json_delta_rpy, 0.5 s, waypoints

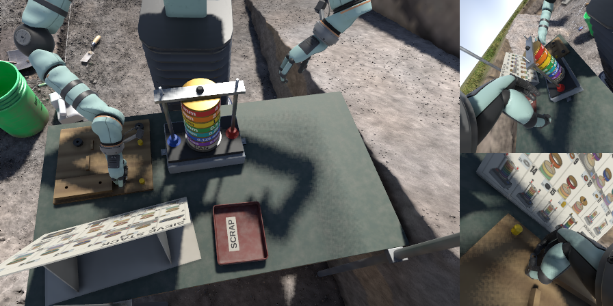R 544 -197 729, 1 0 -100, 100 -4 1, 4, tips 15 26 90, 16 50 91, 5 37 57. L 371 301 1022, 0 0 -100, -48 88 0, 42, tips 13 -12 104, 18 -67 105, 3 -67 105. Base. Camera 900 89 1587, -46 6 -89, 4 100 4

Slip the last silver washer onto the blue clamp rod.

{"right": {"position": {"x": -0.2, "y": -0.1, "z": 47.1}, "rotation": {"roll": -0.1, "pitch": 0.1, "yaw": 3.8}, "grip": 0.00, "thumb": {"thumb_x": 0.5, "thumb_y": 3.7, "thumb_z": -1.2}, "index": {"index_x": 0.5, "index_y": -4.0, "index_z": -1.3}, "middle": {"middle_x": 0.0, "middle_y": 0.0, "middle_z": -2.4}}, "left": {"position": {"x": 0.3, "y": -0.1, "z": -0.1}, "thumb": {"thumb_x": -0.2, "thumb_y": 0.2, "thumb_z": 0.0}, "index": {"index_x": -0.1, "index_y": 0.5, "index_z": 0.0}, "middle": {"middle_x": 0.0, "middle_y": -0.1, "middle_z": 0.0}}, "base": {"forward": 0.0, "left": 0.1, "turn_left": 0.0}}
